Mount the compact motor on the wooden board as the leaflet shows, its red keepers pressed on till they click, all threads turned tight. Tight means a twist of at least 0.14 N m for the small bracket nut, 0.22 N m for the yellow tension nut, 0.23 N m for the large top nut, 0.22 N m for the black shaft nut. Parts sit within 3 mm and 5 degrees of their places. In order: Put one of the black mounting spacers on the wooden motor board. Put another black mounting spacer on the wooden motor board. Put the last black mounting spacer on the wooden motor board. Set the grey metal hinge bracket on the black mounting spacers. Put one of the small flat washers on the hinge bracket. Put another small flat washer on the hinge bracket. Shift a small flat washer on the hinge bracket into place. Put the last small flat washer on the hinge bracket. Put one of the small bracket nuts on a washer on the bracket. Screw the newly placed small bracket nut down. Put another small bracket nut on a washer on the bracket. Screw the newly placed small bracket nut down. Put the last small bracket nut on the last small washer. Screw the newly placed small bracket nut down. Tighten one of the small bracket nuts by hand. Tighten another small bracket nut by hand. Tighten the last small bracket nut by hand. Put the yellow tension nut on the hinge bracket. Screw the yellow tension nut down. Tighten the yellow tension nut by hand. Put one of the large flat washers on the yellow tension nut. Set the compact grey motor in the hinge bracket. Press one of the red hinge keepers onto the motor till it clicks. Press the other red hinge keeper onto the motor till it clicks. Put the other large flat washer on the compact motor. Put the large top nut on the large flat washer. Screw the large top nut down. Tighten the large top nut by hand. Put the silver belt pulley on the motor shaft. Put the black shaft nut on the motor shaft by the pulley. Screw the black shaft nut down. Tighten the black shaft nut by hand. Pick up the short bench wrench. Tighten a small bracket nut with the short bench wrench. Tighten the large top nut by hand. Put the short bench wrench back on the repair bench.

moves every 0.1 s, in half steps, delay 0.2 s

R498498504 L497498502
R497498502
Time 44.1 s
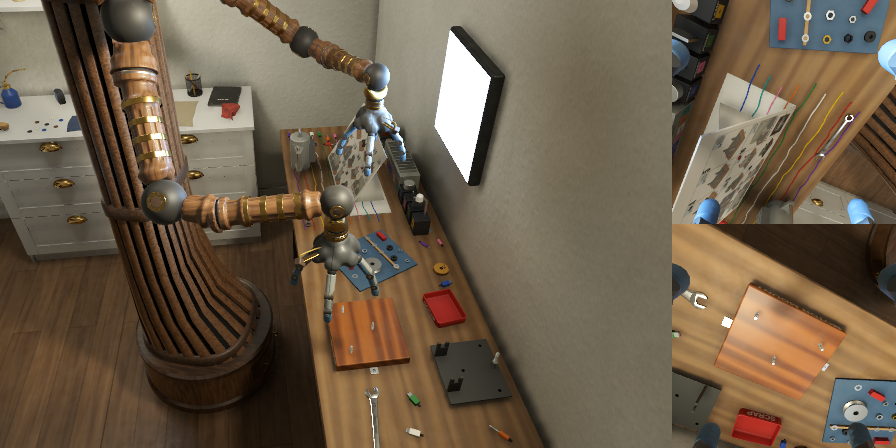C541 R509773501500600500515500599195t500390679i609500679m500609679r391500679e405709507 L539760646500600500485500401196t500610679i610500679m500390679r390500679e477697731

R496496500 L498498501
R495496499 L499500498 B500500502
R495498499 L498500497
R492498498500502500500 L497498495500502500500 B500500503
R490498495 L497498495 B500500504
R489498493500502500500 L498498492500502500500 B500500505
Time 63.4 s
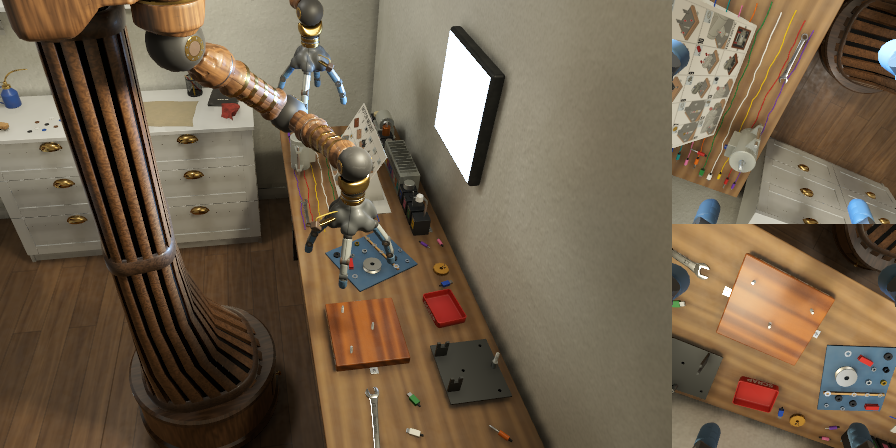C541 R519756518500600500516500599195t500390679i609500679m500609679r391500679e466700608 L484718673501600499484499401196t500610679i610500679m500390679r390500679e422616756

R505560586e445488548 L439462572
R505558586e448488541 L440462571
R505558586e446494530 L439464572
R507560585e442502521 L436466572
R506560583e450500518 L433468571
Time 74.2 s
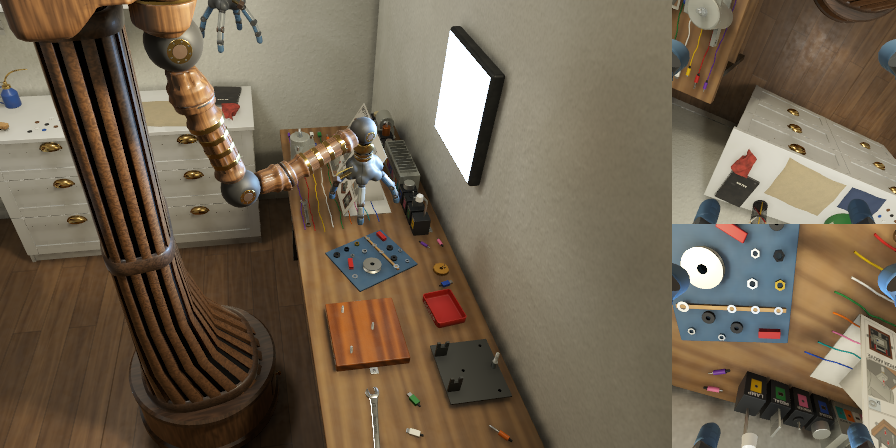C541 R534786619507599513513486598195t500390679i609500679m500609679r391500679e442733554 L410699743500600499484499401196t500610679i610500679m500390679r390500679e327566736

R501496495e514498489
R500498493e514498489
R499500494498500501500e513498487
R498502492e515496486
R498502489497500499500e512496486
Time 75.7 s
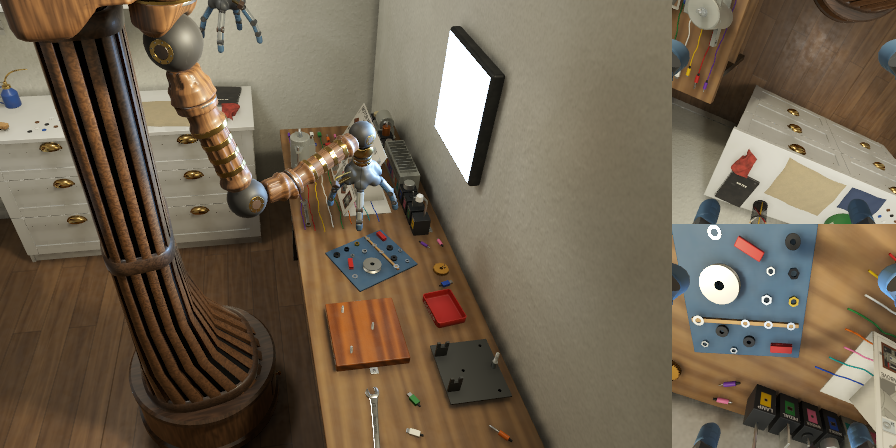C541 R532790613506600507512492599195t500390679i609500679m500609679r391500679e448732542 L410699743500600499484499401196t500610679i610500679m500390679r390500679e327566736

R486514481498500504500e506498482
R485514479497500502500e505498481
R483514480497500502500e505498481
R481514481498502504500e506498482
R481516481496502505500e506498482
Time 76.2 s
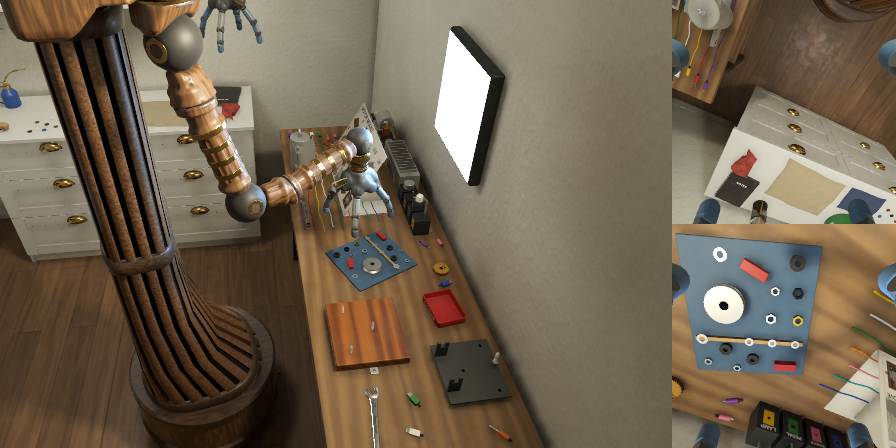C541 R529794608504600504512496599195t500390679i609500679m500609679r391500679e448732537 L410699743500600499484499401196t500610679i610500679m500390679r390500679e327566736

R483516480e504498484
R483514480498500504500e501498483
R483512480498500504500e502498485
R485512479498500504500e502498485
R488512479e502498485
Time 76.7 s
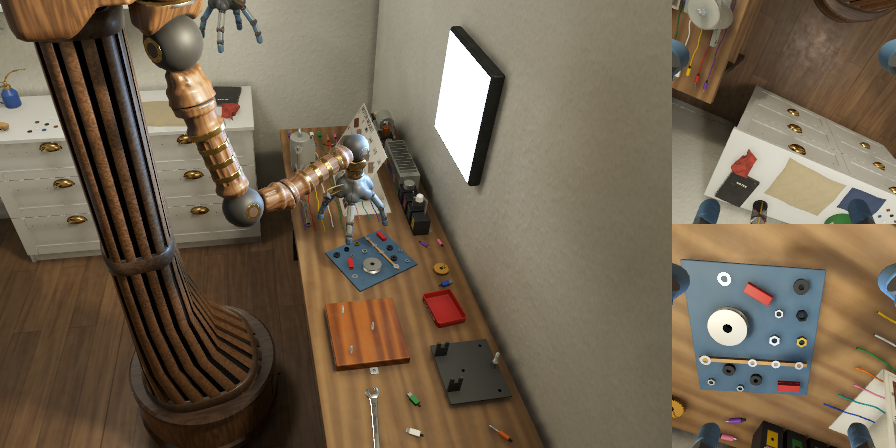C541 R524799603501600500514499599195t500390679i609500679m500609679r391500679e446732531 L410699743500600499484499401196t500610679i610500679m500390679r390500679e327566736

R492512479499500503500e502498485
R494510478e503498486
R497508476e502498487
R500506477e500498488
R500504477500502500500e501498490
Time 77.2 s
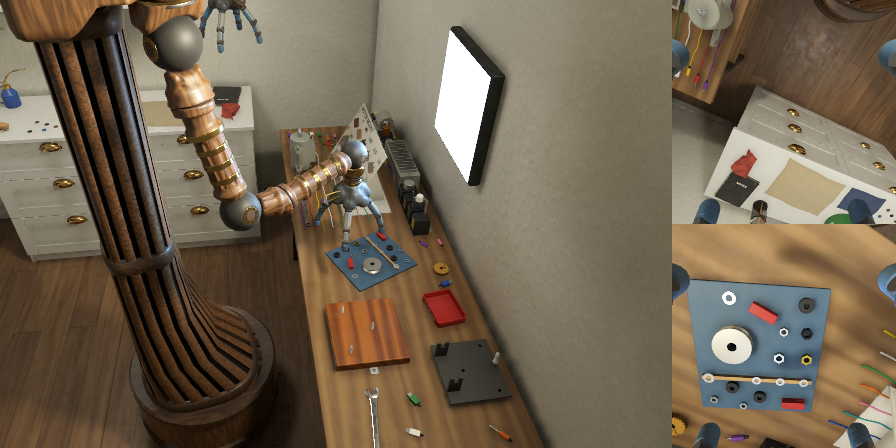C541 R522802598499600499514501599195t500390679i609500679m500609679r391500679e446732528 L410699743500600499484499401196t500610679i610500679m500390679r390500679e327566736

R501504478e501498490
R504504479e501498490
R505502481e502498492
R505502481e502498492
R504502484e500500493
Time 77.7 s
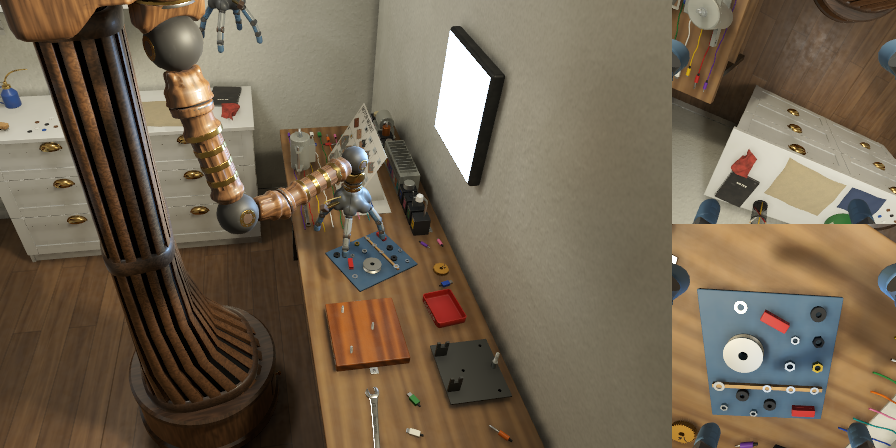C541 R522804593499600499514501599195t500390679i609500679m500609679r391500679e444732525 L410699743500600499484499401196t500610679i610500679m500390679r390500679e327566736

R504502484501500497500e499500494
R503500486
R502500487
R501500490
R501500490
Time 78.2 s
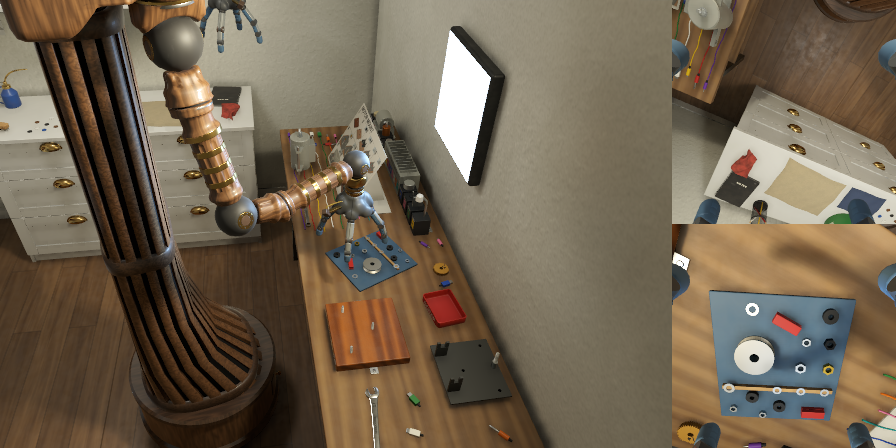C541 R524804589500600500514500599195t500390679i609500679m500609679r391500679e443732523 L410699743500600499484499401196t500610679i610500679m500390679r390500679e327566736

hold
hold
hold
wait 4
R498498497
L498502497
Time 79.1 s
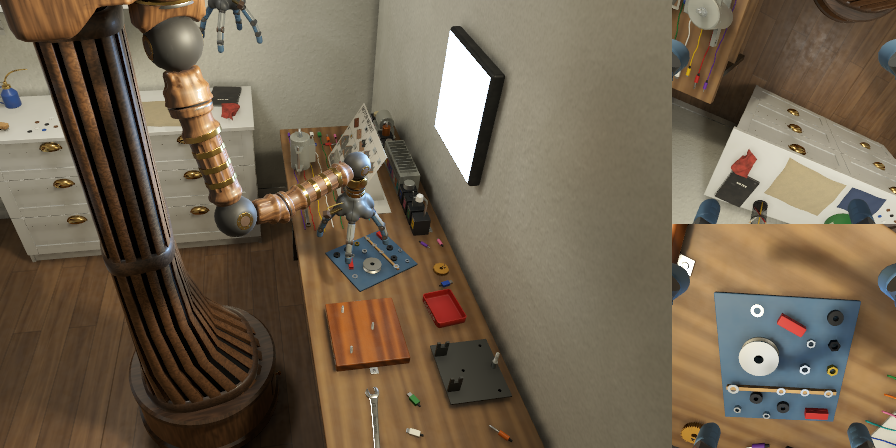C541 R525805588500600500514500599195t500390679i609500679m500609679r391500679e443732522 L410699743500600499484499401196t500610679i610500679m500390679r390500679e327566736

Re502506499 L498506497e504508502
L498508497e503512501
L498510497e503514501
Re503514498 L498514497e502518503
Re503518498 L500518496e502522503
R498498497e505522497 L500520496e504524502
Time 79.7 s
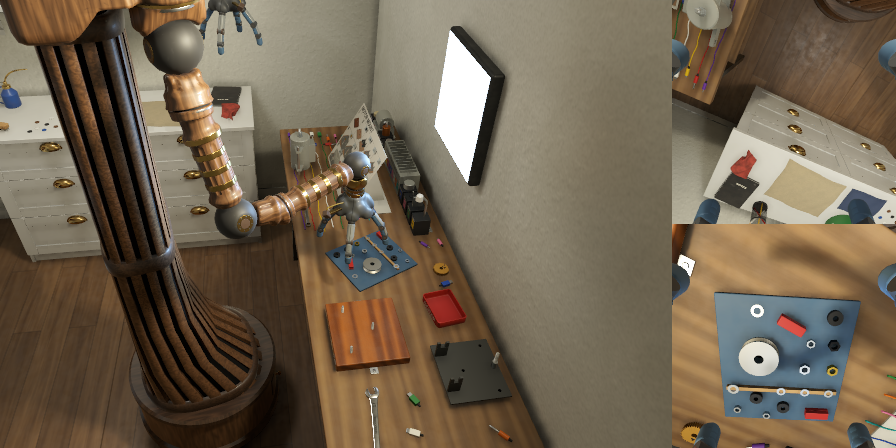C541 R524804588500600500514500599195t500390679i609500679m500609679r391500679e444735522 L410702743500600499484499401196t500610679i610500679m500390679r390500679e327569736

Re507524496 L498522497e503526501
R499498498e508526498 L498526497e501530502
Re508528498 L498528497e501534502
Re510530497 L498530497e502536503
Re510532497 L498534497e504536502
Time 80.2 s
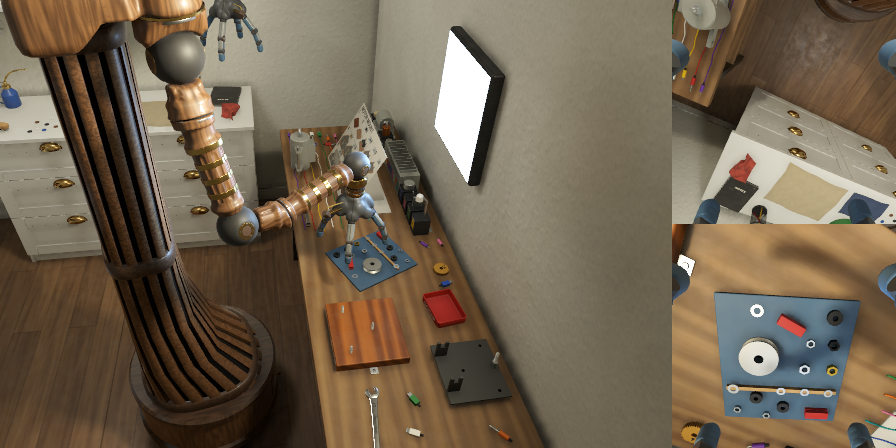C541 R524804588500600500514500599195t500390679i609500679m500609679r391500679e445742521 L410709743500600499484499401196t500610679i610500679m500390679r390500679e327576736

Re510536497 L498536497e504538502
Re512536497 L498536497e501542502
Re514536496 L498538497e502542503
R498498497e514536496 L498540497e503544505
Re516536495 L498542497e503544505
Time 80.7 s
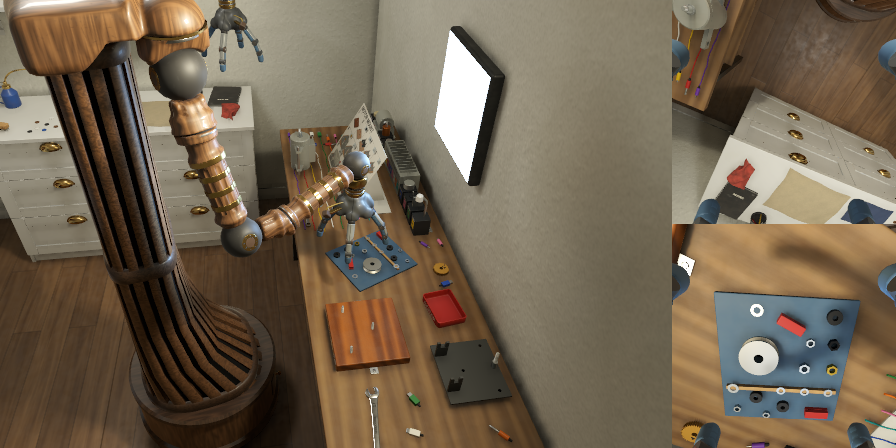C541 R524804588500600500514500599195t500390679i609500679m500609679r391500679e446750520 L410718743500600499484499401196t500610679i610500679m500390679r390500679e327585736

Re517536497 L498542497e503546505
Re519534496 L500542496e503546505
Re519534496 L500544496e503546505
Re520534498 L498544497e503546505
Re520534498 L498538497e502542503
